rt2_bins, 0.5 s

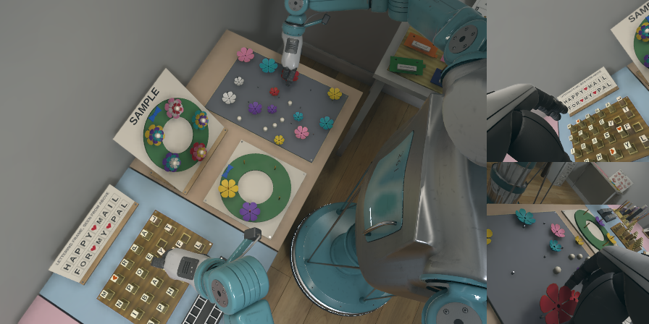R 394 -395 50, 0 0 -100, -2 100 0, 35, tips 15 12 124, 15 80 125, 6 44 71. L 473 250 303, 0 0 -100, -100 0 0, 96, tips 15 12 123, 21 -106 124, 4 -106 125. Base. Camera 344 286 1092, 11 -33 -94, -97 -25 -2

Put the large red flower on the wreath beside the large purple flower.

0 116 206 135 127 128 59 171 128 128 128 128 128 128 128 128 128 128 128 128 128 128 128 0 128 128 128 128 128 128 128 128 128 128 128 128
